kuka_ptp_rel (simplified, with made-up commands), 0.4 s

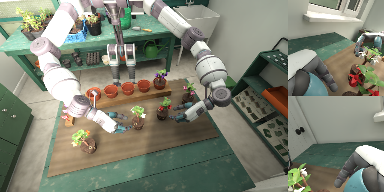R joints 77 20 -83 62 121 -35 3, 799 150 106, -36 68 -64, 88 47 0, 22, tips 21 29 153, 23 88 155, 9 54 93. L joints 63 50 -54 50 128 -77 -29, 733 411 102, -38 -66 -64, -87 49 1, 22, tips 21 -28 153, 22 -87 155, 9 -54 93. Torso joints 559. Base. Camera 1141 252 733, -64 -2 -76, -1 100 -1

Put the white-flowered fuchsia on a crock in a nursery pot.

R: PTP_REL {A1 -0.20, A2 -2.01, A3 -2.67, A4 1.52, A5 -1.80, A6 3.95, A7 3.31}
R: GRIP(14.2)
R: SET_thumb({thumb_x -0.1, thumb_y 5.2, thumb_z 0.0})
R: SET_index({index_x 0.1, index_y -4.2, index_z 0.8})
L: PTP_REL {A1 -0.06, A2 -0.08, A3 -0.05, A4 -0.09, A5 -0.03, A6 0.01, A7 -0.01}
L: GRIP(22.1)
